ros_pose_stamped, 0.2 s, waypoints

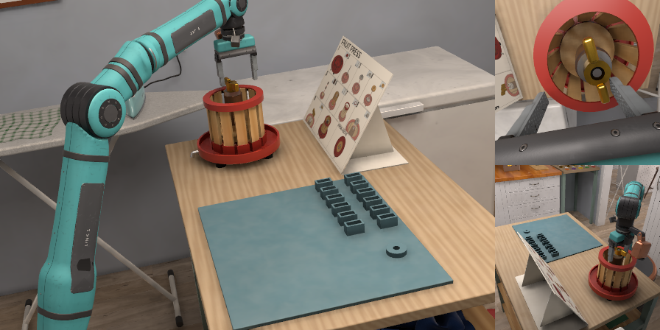R 594 572 221, 0 -1 -100, -98 -22 0, 90. Base. Camera 486 -1265 820, 5 90 -43, 99 -11 -11
pose: {position: {x: 0.5935, y: 0.5717, z: 0.2214}, orientation: {x: 0.780, y: -0.626, z: 0.002, w: 0.003}}
gripper: {position: 0.0897}
base: {forward: 0.0000, left: 0.0000, turn_left: 0.000}

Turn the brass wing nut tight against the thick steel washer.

pose: {position: {x: 0.5758, y: 0.5484, z: 0.2205}, orientation: {x: 0.780, y: -0.626, z: 0.002, w: 0.003}}
